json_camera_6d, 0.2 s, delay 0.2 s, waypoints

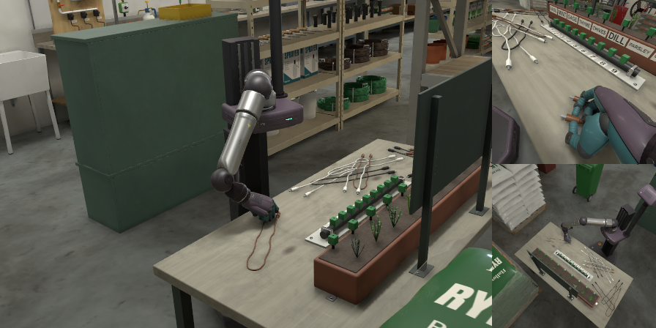R 67 184 1782, 14 68 72, 98 2 -21, 0, tips 18 35 106, 20 57 107, 6 43 72, -10 40 64, -21 40 58. Base. Camera 845, -6 -92 -38
{"arm": {"position": [0.067, 0.184, 1.782], "rotation": [0.156, -0.737, 0.657, 0.978, 0.022, -0.208], "gripper": 0.000, "thumb": [0.018, 0.035, 0.106], "index": [0.020, 0.057, 0.107], "middle": [0.006, 0.043, 0.072], "ring": [-0.010, 0.040, 0.064], "little": [-0.021, 0.040, 0.058]}, "base": [0.000, 0.000, 0.000]}

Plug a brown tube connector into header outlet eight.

{"arm": {"position": [0.067, 0.184, 1.782], "rotation": [0.156, -0.737, 0.657, 0.978, 0.022, -0.208], "gripper": 0.000, "thumb": [0.019, 0.048, 0.098], "index": [0.021, 0.044, 0.100], "middle": [0.006, 0.043, 0.069], "ring": [-0.010, 0.040, 0.060], "little": [-0.021, 0.040, 0.054]}, "base": [0.000, 0.000, 0.000]}
